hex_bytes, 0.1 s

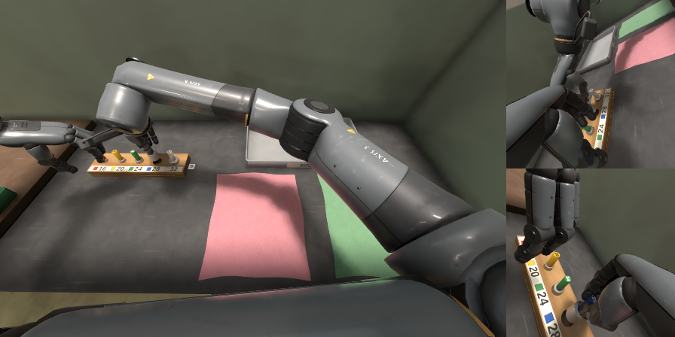R -323 381 375, -5 100 8, -57 -9 82, 6, tips 17 35 123, 24 57 125, 6 58 125, -13 52 121. L -427 344 283, 8 100 5, -83 9 -56, 47, tips 17 -15 124, 26 -78 125, 6 -78 125, -15 -78 121. Base. Camera 1284, 0 80 61, 100 0 0

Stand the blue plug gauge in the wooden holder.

8087F581E800800800FFF800800800800800800800800800800800800800800800800800800828800800800800800800800800800800800800800800800
